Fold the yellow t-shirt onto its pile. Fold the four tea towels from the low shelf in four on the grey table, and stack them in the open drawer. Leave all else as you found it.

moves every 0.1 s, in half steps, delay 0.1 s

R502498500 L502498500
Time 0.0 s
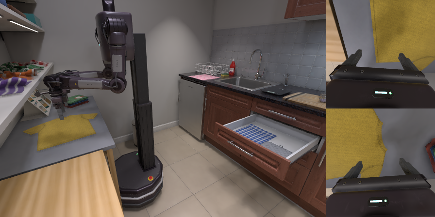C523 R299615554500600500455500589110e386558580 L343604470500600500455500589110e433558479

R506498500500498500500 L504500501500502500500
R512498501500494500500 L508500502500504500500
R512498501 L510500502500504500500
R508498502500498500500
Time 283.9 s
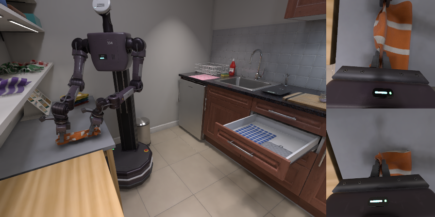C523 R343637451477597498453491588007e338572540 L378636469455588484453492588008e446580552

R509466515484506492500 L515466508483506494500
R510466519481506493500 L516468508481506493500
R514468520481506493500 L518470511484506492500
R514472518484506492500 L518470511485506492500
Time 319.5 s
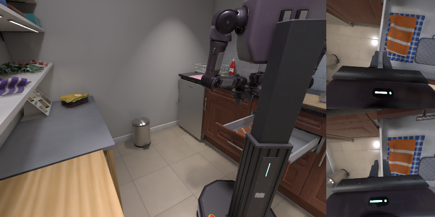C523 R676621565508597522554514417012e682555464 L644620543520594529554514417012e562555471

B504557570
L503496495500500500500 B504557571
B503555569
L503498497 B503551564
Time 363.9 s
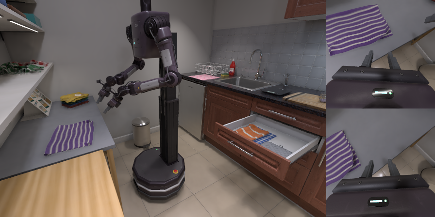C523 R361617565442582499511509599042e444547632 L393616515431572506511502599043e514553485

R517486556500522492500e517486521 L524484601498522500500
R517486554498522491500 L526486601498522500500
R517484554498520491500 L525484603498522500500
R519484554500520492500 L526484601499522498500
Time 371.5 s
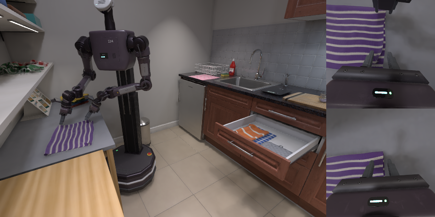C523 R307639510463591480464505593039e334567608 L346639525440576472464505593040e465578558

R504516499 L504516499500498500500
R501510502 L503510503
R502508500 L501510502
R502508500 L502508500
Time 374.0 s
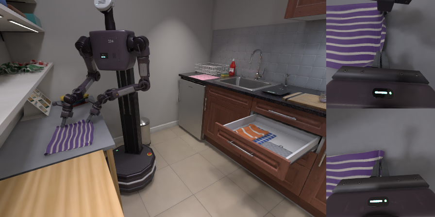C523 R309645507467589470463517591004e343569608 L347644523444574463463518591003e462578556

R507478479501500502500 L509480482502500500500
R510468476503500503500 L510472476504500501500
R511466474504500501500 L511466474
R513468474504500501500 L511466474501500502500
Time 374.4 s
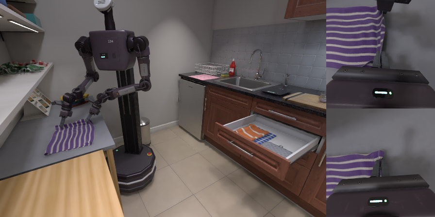C523 R310640503466589471463516592004e340570605 L348640518444575464463516591003e464578555

R513466474 L511466474503500503500
R511466474503500503500 L510468476
R511468474 L513468474502500500500
R510470476504500501500 L511468474504500501500
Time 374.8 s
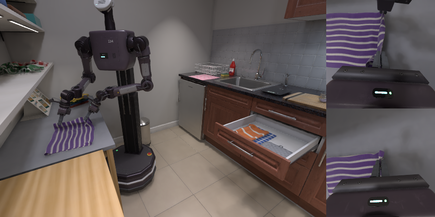C523 R313633497465590473463513592004e333571599 L351633512443575466463513592003e468578554

R511474482 L509474482
R507482487 L507482487
R505490495
hold
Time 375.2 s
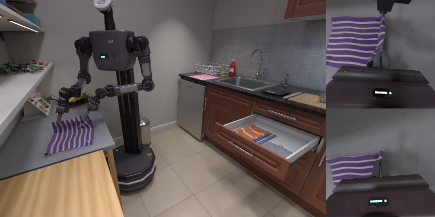C523 R314628492465590475463511592004e328571594 L352627508443575467463512592003e469578553

hold
L502498500
R502498500
R503494495 L503494495
R505488489501500502500 L504488491502500500500
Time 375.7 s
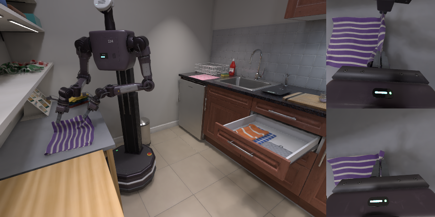C523 R314627492465590475463512592004e327571593 L352627508443575467463512592003e469578553

R508484485 L508484484503500503500
R510480478502500500500 L509480480
R514476470504498501500 L513476472504500501500
R515474467506498501500 L515474467504498501500
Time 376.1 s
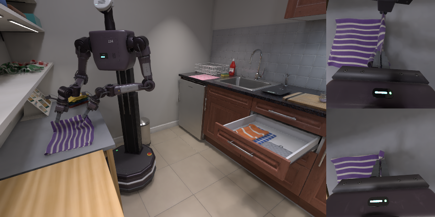C523 R316624488464590475463510592004e323571588 L353624504442575468463510592003e470578553

R516476463506500501500 L514476462504500501500
R519478459504500501500 L515478458505500503500
R517482457503500503500 L517484457505500503500
R519488457503500503500 L519490457504500501500
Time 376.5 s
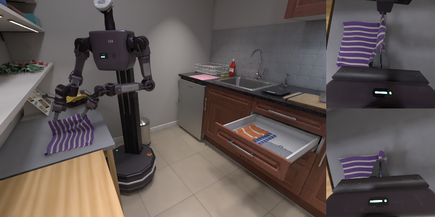C523 R319619479463590479462506592004e317571576 L356619495441575471462506592003e469578554

R519494457504500501500 L520496455504500501500
R519500457504500501500 L518502455505498503500
R519506457506498501500 L518508455
R519512457506498501500 L520514455504500501500
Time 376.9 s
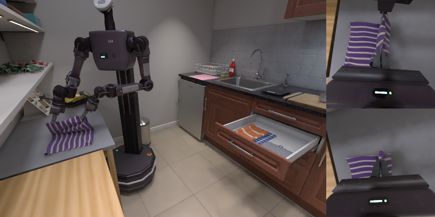C523 R323618470462590482462503593004e318571563 L360618485440575473462502592003e465578554

R520516455 L518518455506500501500
R518520455503500503500 L518520455
R517522457 L517522457503500503500
R517522459504500501500 L519524457503500503500
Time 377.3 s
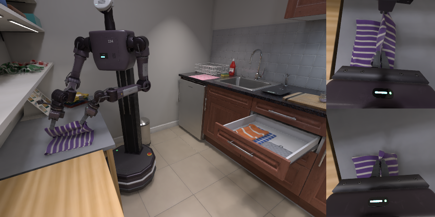C523 R326622459460591485462499592004e324571552 L364622474439576476461499592003e460579551

R518524461504500501500 L517524459504500501500
R518524463503498503500 L516524461506500501500
R516526463503498503500 L516526461
R513528464506500501500 L516528463503498503500
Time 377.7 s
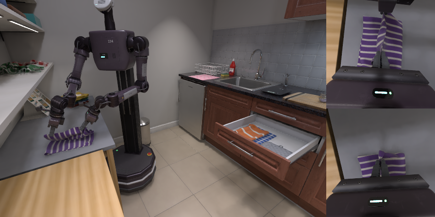C523 R330628450459590488461495592004e331570542 L368628465438576479462495592003e457579545

R514528469504500501500 L515528467506498501500
R513528472504500501500 L512528470504500501500
R509524480 L510524476501500502500
R508518484501498502500 L509520482502500500500
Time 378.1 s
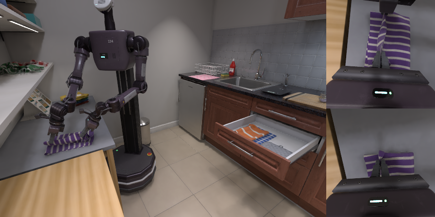C523 R333635442458590491462491592004e340567533 L370634457437575481461491592003e455578537

R505514489501498502500 L507514487502500500500
R504508493 L504508491
hold
R502498500
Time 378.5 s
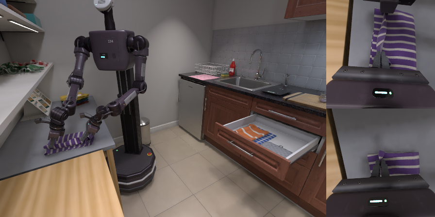C523 R334639439457590492461490592004e344565528 L372638453436575482461490592003e455577533

hold
L501500502
hold
hold
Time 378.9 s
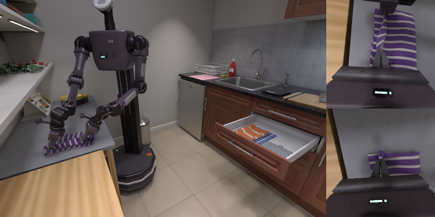C523 R334639439457590492461490592004e344565528 L372639453436575481461490592003e455577533

R499498504
R497498503
hold
hold
hold
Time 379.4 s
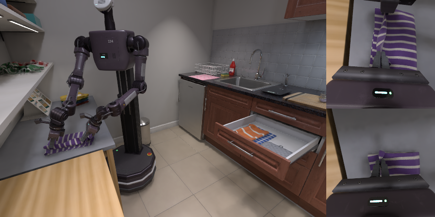C523 R334639439457590492461490592004e344565528 L372639453437575481461490592003e455577533

R500500500 L503500497
L504502493
R502500499 L504502491
R502502499500500500510 L504502491500500500510
R503500497500500500505 L504500493500500500507
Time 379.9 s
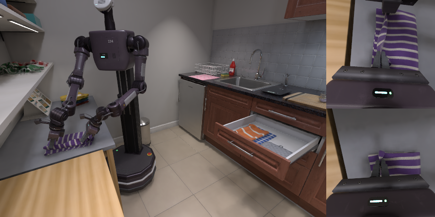C523 R334640438457590492461490592004e344565527 L372639451436575481461490592003e455577532

R503498495500500500514 L504498493500500500516
R503498495 L504498491
R506498493500500500513 L506498493500500500514
R506498493 L506498493
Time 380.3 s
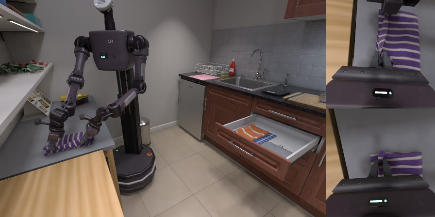C523 R335640437457590492461490592014e345563526 L373639449436575482461490592013e455576530

R504496493500500500516 L504498493500500500527
R503496495 L504498493
R504496493 L504498491
R504498491 L507498489
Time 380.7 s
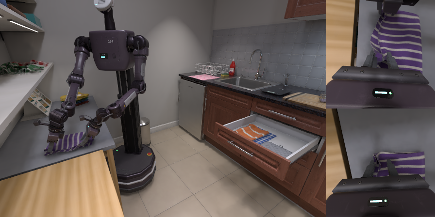C523 R336640434457590492461490592036e347562523 L374639447436575482461490592036e455576528

R508498485 L508498485
R511496480 L509498480
R512492476 L512494476
R509484482 L511486480
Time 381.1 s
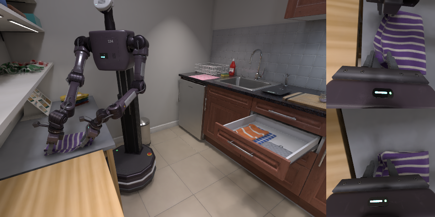C523 R337640431457590492461490592036e351557518 L376639443436575482461490592036e454575525

R505474489 L508476485
R502468499 L503468497
R499464506 L499466504
R494466515 L495470513
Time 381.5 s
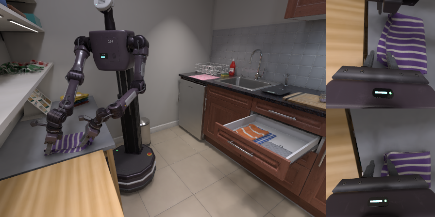C523 R339635427457590492461490592036e352554515 L378635440436575482461490592036e455574523

R491470520 L491472518
R493478521 L493478519
R493486519 L494484517
R497492512 L497492512
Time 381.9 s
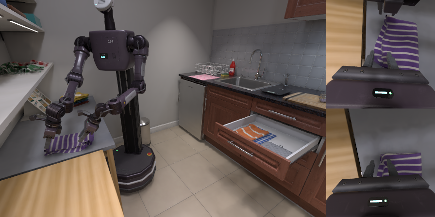C523 R338629430458590492461490592036e347559521 L376629443437575482461490592036e455575526

hold
hold
R500498502
hold
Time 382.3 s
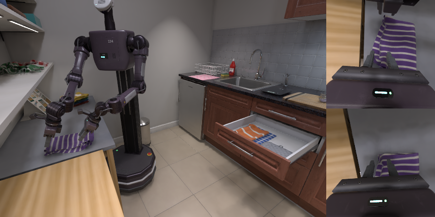C523 R337629431457590492461490592036e346560522 L376628444437575482461490592036e455575527

L500498502
L498498501
hold
hold
hold
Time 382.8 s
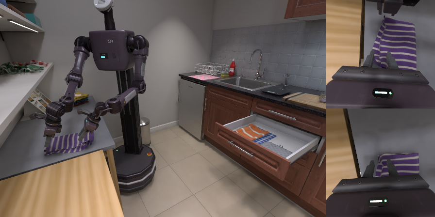C523 R337629431457590492461490592036e346560522 L375628444436575482461490592036e454575526

R499510506500502498505 L499510506499500498513
R498522508499502496512 L496522507499502496529
R498528508499502496500 L494528509497504495500
R498530510499504496519 L492530508497504495540
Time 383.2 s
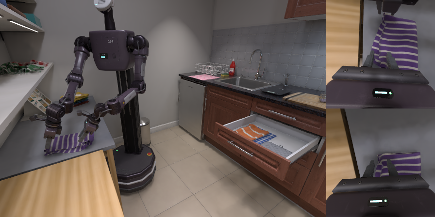C523 R337632432459591493462491592036e346560522 L375631444438576482462491592038e454575526

R498530510500504494500 L493534511498502493536
R498530510499504496500 L494530509498502493500
R499524506499502498500 L496526507497502495500
R501516504 L499518504
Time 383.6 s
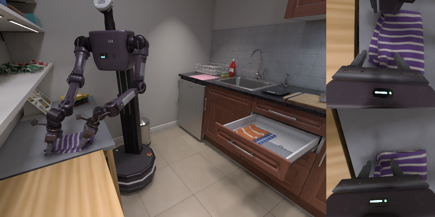C523 R336640433462592494465492593055e348560522 L373639446441579482464495593082e454575526

R501514502 L501516502
R500514502 L501514502
R499512504 L501514502
R501510504498500500494 L500512502500500500492
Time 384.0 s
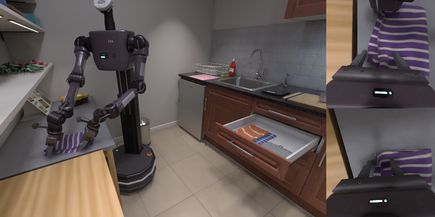C523 R336643433462592493464492593055e350559520 L373643446441579481464495593082e454575525

R501504504500500500500 L499506506
R499500506502500500489 L498500508502500500484
R498500508 L498500508
R498500510502500500483 L498500510502500500490
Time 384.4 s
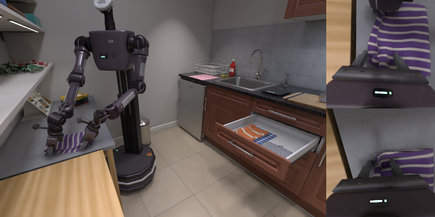C523 R336644433462592493464492593054e351558519 L373644446441579482464495593070e454574525

R495500511504500501500 L497500512502502500491
R495500511504500501494 L495500513502502500490
R495500511504500501500 L495500511504500501490
R495500511504500501494 L495500511503500503490
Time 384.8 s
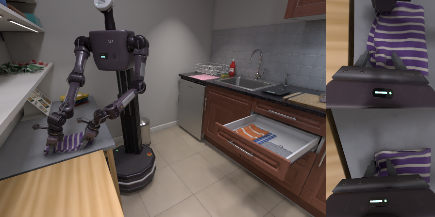C523 R336645434462592495464490593033e351558519 L372644448441579483464493593067e454575525

R495500511505500503500 L497500512503500503474
R496498509505500503495 L498500510504500501475
R495500511506500501500 L496500507506500501500
R496500509506500501494 L496500509506500501467
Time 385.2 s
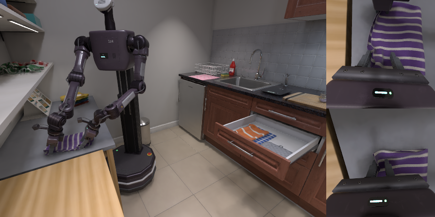C523 R336644435460592498464487592023e351557518 L372644449440578484464491593057e454575526

R495500511507502504500 L495502511508500502500
R495500511507500504493 L495500511510500502476
R495500513506500501500 L496500509509502504500
R495500513504500501495 L498500508509500504491
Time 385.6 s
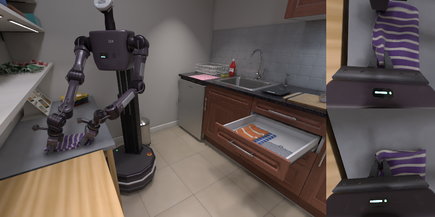C523 R335644435459591502464482592012e353553514 L371644451438578489465485592017e452575525

R495502513 L498500510508500502493
L498502508502500499494
R496504517 L498502508500500498494
R493504519 L499502510500500500494
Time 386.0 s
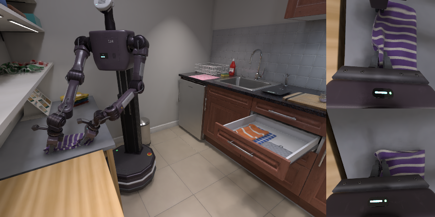C523 R335644435458591502464481592008e353553514 L370644452437577492465481592013e451574525

hold
L500502506
L499502504500500498494
L499502504500500498494
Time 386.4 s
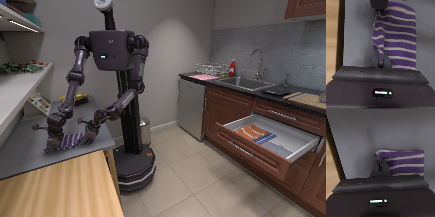C523 R335644436458591503464481592008e352555516 L370644453437577492465481592011e452574525

L501502504500500500494
hold
hold
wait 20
R497500514499500498500 L499496506499500498500
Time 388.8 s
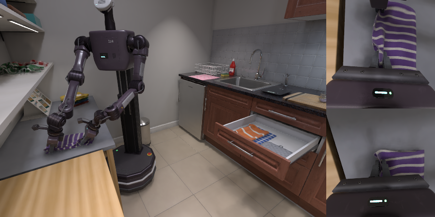C523 R335644436458591503465481592008e352555516 L370644453437577491465481592011e452575526

R496494516497500497500 L500490508497500497500
R493484519494500499500 L499482510495500497500
R493476519492500498500 L498474510491498496500
R496472517491498496495 L497470512491498496500e504506526
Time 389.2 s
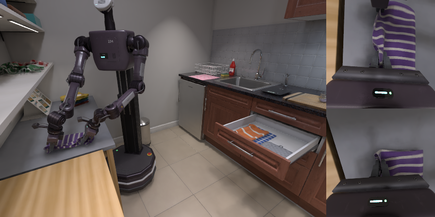C523 R334642438460592500464484592005e349560522 L370642454438578490465484592011e453575528

R499468514491498496500 L499470512490498498500
R499470512490498498500 L499472510490498498500
R497470512490498498500 L499472510490498498500
R497472514490498498500 L499470510491498496500
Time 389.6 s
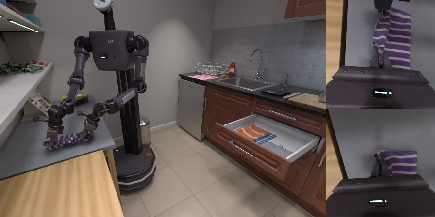C523 R334636441463592493462492592004e343567531 L369636457440579483463492592011e455577534

R497472512490498498500 L499472512491498496500
R499478510493500496500 L499478510492498498500
R500484508497500497500 L500486506494498499500
R499492504498500500500 L500492502
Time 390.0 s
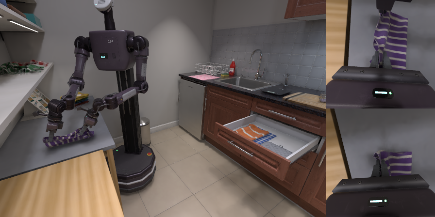C523 R333631443465593486461499592003e339570538 L369630459443579477461499592011e457578538

hold
hold
R501498502 L501498502
hold
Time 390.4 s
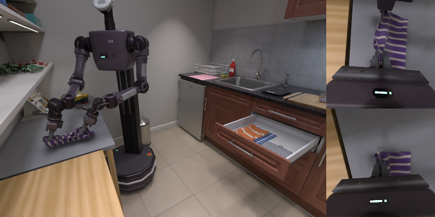C523 R333630443466593486461500592003e339570538 L369629459443579476461500592011e458578538

hold
hold
R501500502 L504500501
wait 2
R501498502
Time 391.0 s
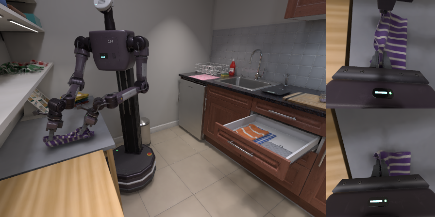C523 R333630443466593486461500592003e339570539 L369629459443579476461500592011e458578539

hold
R502502500 L502502500
R502506499501500502500 L502508499502500500500
R503512495503500503500 L501516496504502501500
R504518491506500501500 L502524492505502503500
R505522489506502501500 L504526491505500503500
